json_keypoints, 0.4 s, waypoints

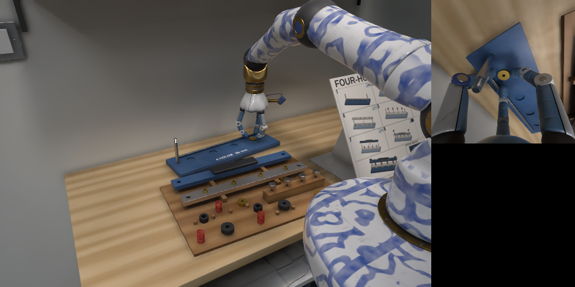R 685 -88 41, 1 0 -100, -56 83 -1, 32, tips 0 -24 147, 21 12 146, -21 12 147. Base. Camera -121 462 488, 80 -40 -44, -46 -89 -4
{"arm": {"points": [683.3, -88.0, 161.0, 699.5, -109.6, 41.2, 670.3, -66.2, 40.8], "thumb": [0.0, -23.9, 146.6], "index": [20.8, 12.3, 146.2], "middle": [-20.9, 12.4, 146.6]}, "base": [0.0, 0.0, 0.000]}

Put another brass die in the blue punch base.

{"arm": {"points": [674.8, -87.1, 241.1, 690.4, -109.4, 121.2, 660.7, -64.5, 121.0], "thumb": [0.0, -24.6, 147.3], "index": [21.8, 12.2, 146.2], "middle": [-21.9, 12.4, 146.6]}, "base": [-0.1, 0.2, 0.000]}
